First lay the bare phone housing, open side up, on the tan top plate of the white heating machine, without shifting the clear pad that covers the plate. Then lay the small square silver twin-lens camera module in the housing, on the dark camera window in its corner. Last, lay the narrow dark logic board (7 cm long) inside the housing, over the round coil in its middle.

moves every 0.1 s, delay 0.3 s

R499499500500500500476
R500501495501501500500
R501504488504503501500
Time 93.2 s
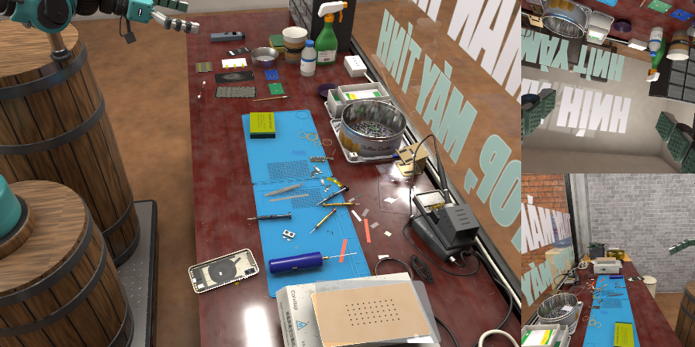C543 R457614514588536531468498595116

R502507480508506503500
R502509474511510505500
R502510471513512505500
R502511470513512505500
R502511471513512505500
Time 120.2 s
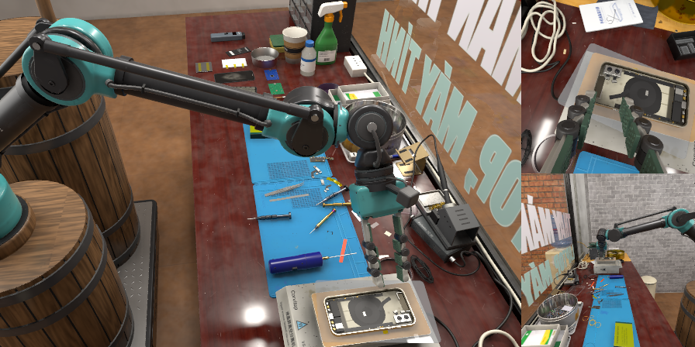C543 R553659362521579443404506473032

R490504553500483500500
R491505553500483500500
R490506553500482501500
R490506553500482501500
R490507553500483501500
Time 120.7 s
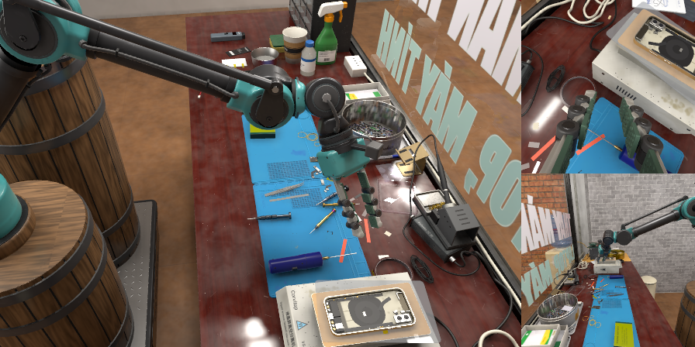C543 R548661391538579452418504443032

R491509553500483501500
R491510552500482501500
R490510552500482500500
R490511552500483500500
R491513552500483501500
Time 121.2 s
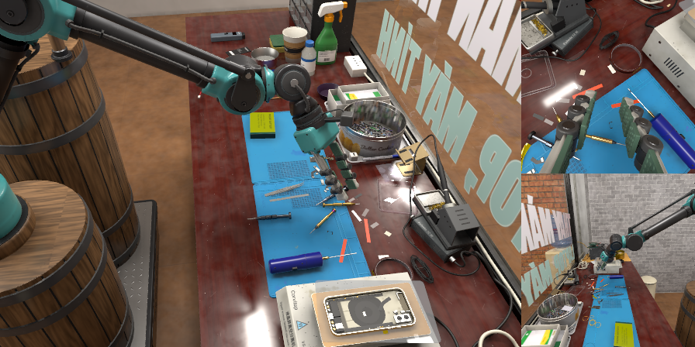C543 R544666420550579465441502419032

R491515551500483501500
R491516551500482501500
R490517550500482501500
R490519549500483501500
R491521545500485501500
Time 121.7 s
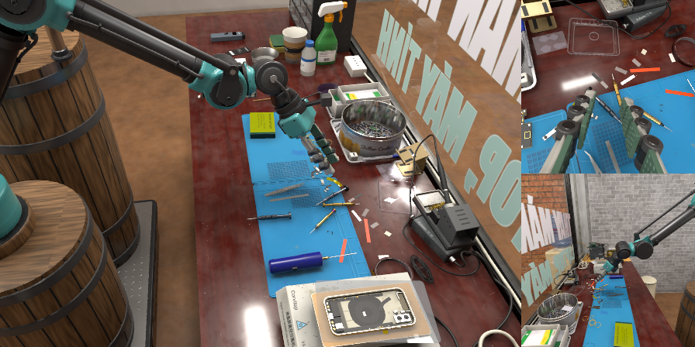C543 R539674449559579483470501404032

R493521539500488500500
R495516527500492500500
R496510516
R497505508501499501500
hold
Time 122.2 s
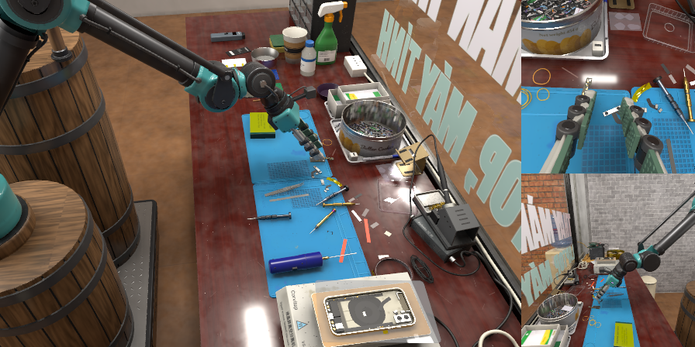C543 R535686473561579498497499400032

hold
hold
hold
hold
R500499499
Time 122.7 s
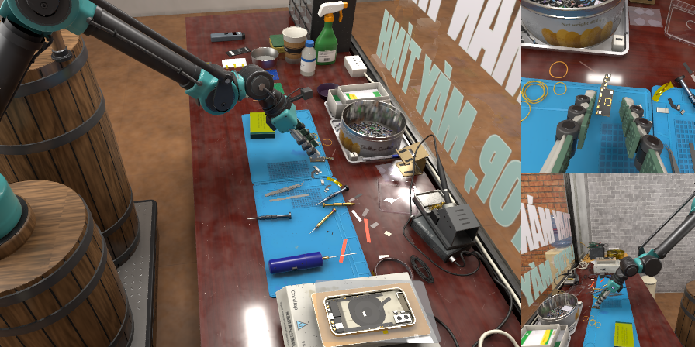C543 R534688476560580500499500400032

hold
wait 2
R504502501
R509506502
R509510502
R507512502
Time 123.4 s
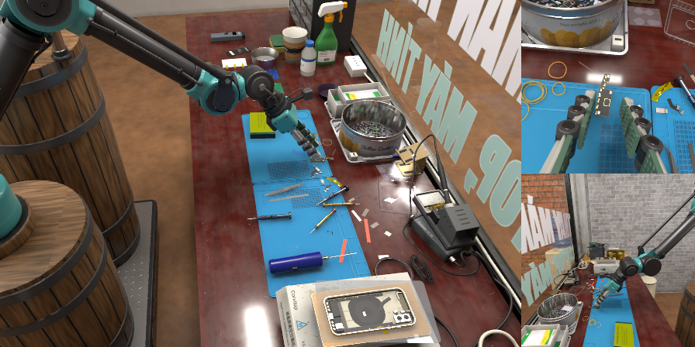C543 R535689475560580500499500400032

R504509501
R502506500500499499482
R500502500
R500500500500500500500
hold
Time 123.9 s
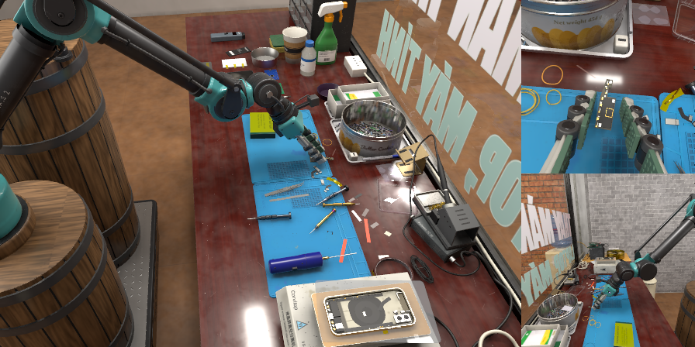C543 R539694476560580500500500400032

hold
hold
hold
hold
R499498500500500500493
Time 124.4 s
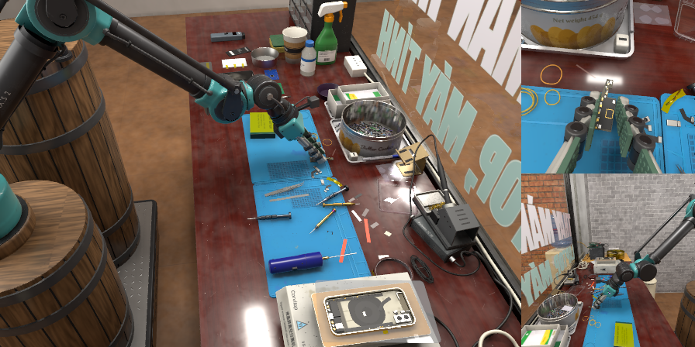C543 R539695476560580500500500400020

R499498500500500500504
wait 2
R500494500
R499488499
R499481495
R499475490
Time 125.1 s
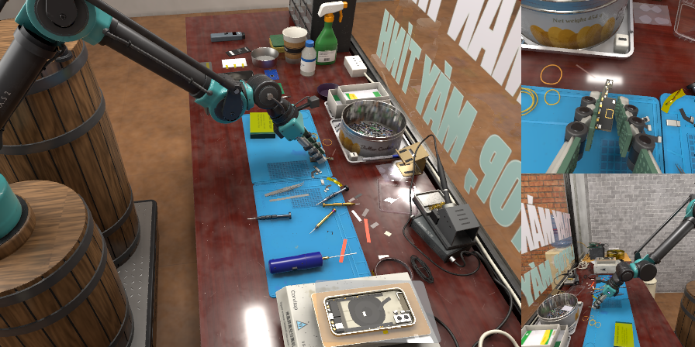C543 R540694476560580500500500400020

R499470482
R499467473
R499467465500499499500
R498469458500498499500
R498473454
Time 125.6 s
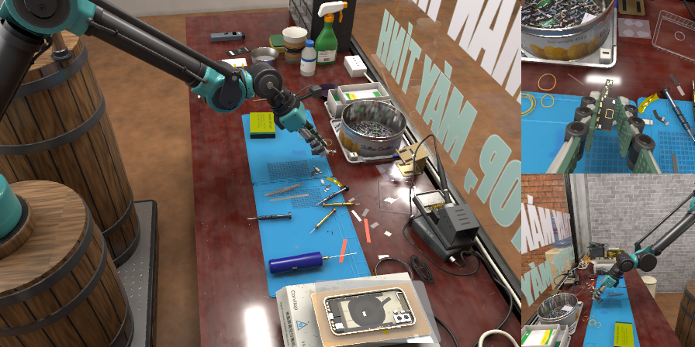C543 R539681468560580500500500400020

R498477453500499500500
R499479452499499500500
R498481451499499499500
R498483450500498499500
R498485449
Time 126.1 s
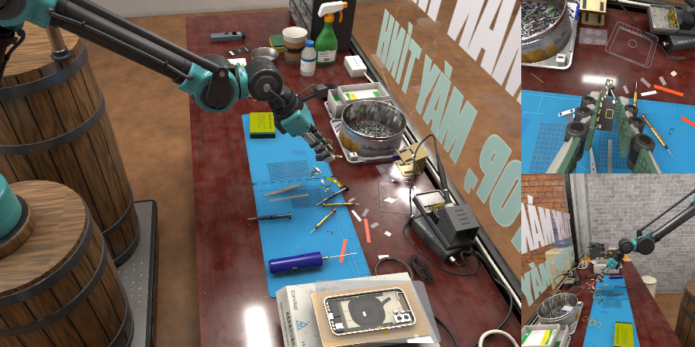C543 R539667443560580502503500400020

R498487449499499500500
R498488449499499500500
R498489448500499500500
R498490448500499500500
R498491448499499499500
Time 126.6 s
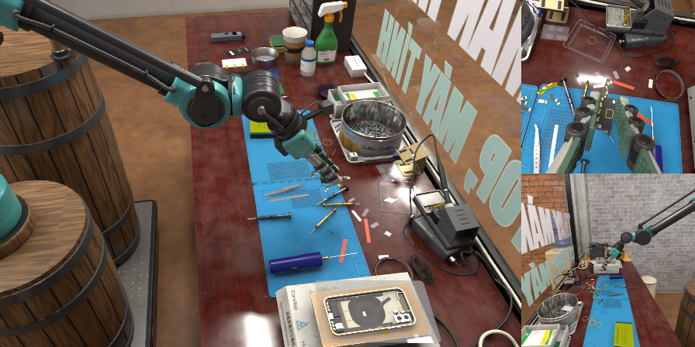C543 R538660415560580504506500400020

R498493448499499499500
R498494448500499500500
R498494448500499500500
R498495448499499500500
R498497448499499500500
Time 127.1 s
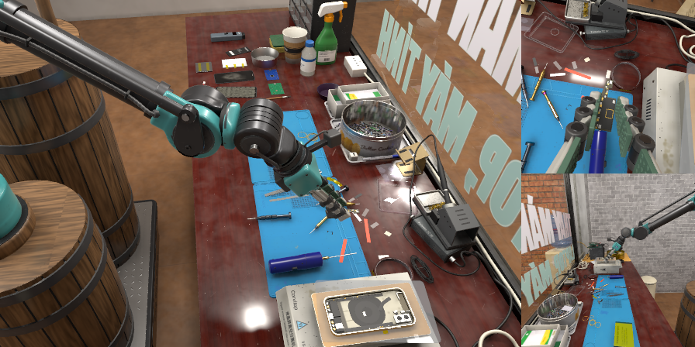C543 R537656386560579506509500400020

R498498448500499500500
R498498448500499500500
R498499451500499500500
R498499457
R498499469499500499500
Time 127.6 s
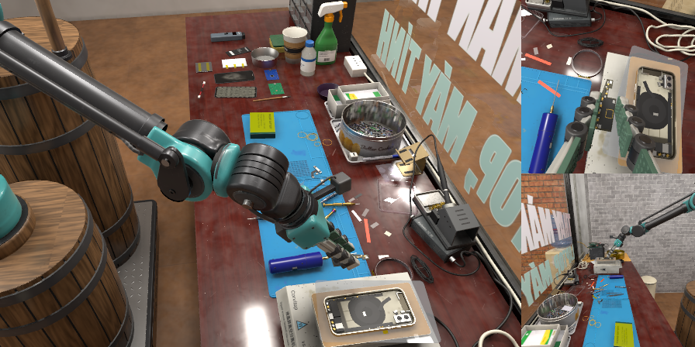C543 R536655357560580507511500401020

R498499481
R499499491499500500500
hold
hold
hold
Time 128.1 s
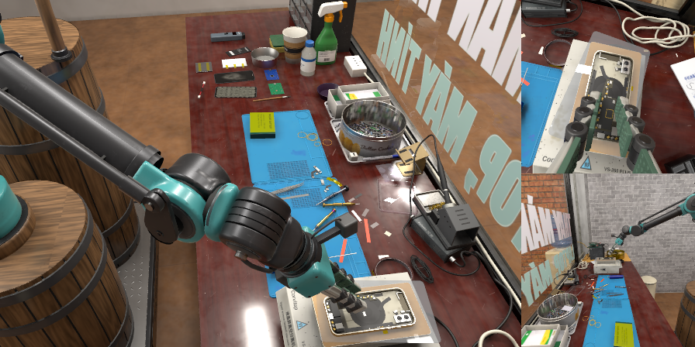C543 R536655342560579507512500401020

hold
hold
R499498502
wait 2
R499498501
hold
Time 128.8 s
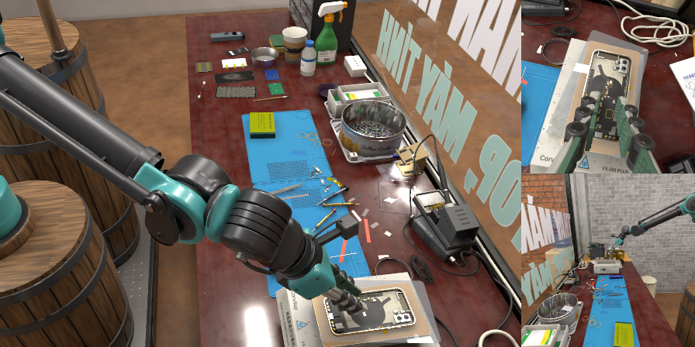C543 R536655342560580507512500401020

R500498501
R504502501
R508506502
R510510502
R510512502
R508512501
R504510501
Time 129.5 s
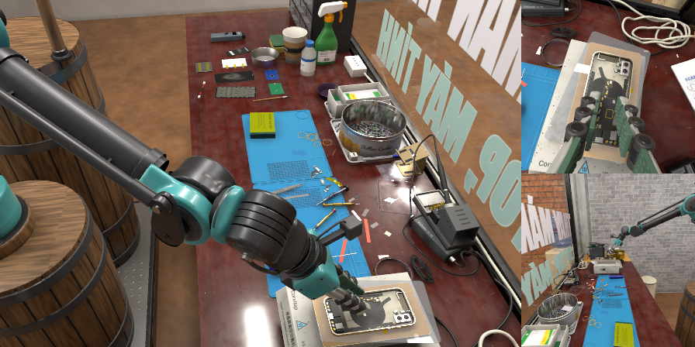C543 R538658343560580507512500401020

R501506501
R500503501500499500510
R499501501500499500507
hold
hold
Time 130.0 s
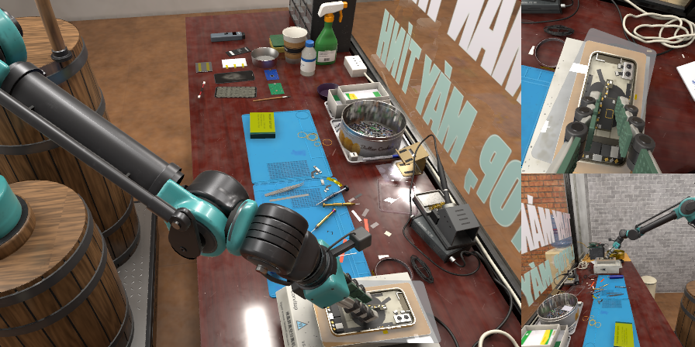C543 R542664343560580507512500401020

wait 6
R499498500
hold
hold
hold
R498493500
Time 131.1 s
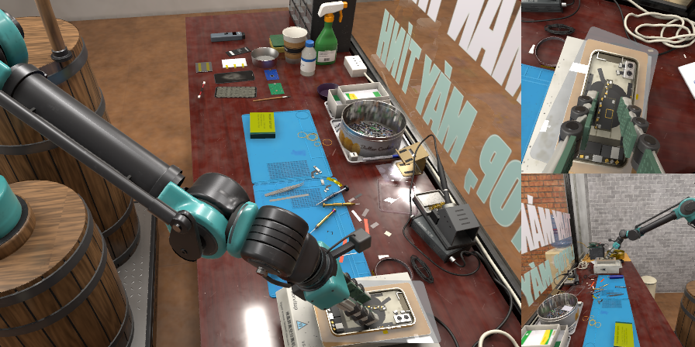C543 R542664343560580508513500401027

R497487500
R494479500
R491472499500500500540
R486464498500500499540
R481459498500500499540
R479460498500500500540
